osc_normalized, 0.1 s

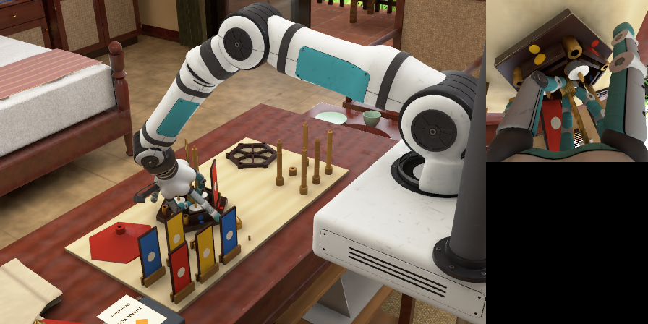R 690 -67 58, 8 -54 -84, 13 -83 54, 22, tips 0 -17 145, 98 -32 141, 12 16 146, -12 16 146, -100 -33 139. Base. Camera -240 844 875, 56 -68 -49, -78 -62 -4

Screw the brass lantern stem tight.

[0.000, 0.000, 0.000, -0.004, -0.001, -0.062, 0.91, 0.000, 0.000, 0.000, -0.011, 0.003, 0.005, 0.000, 0.000, 0.000, 0.000, 0.000, 0.000, 0.014, 0.003, 0.007, 0.000, 0.000, 0.000]
